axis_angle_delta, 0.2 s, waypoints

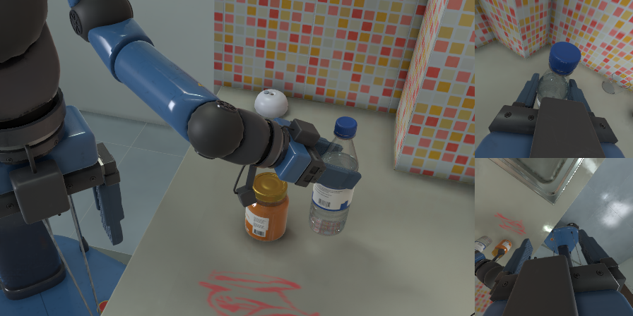R 639 21 1173, 0 0 -100, 0 -100 0, 94. L 540 460 1013, 25 86 -45, 96 -28 0, 58. Camera 965 -1 1522, -65 41 -64, 51 86 3

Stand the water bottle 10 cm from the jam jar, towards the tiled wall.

right position: -0.1 0.0 0.0
left position: 0.4 -0.7 -1.9; rotation: -0.05 -0.12 0.99 1.2; gripper: 5.4
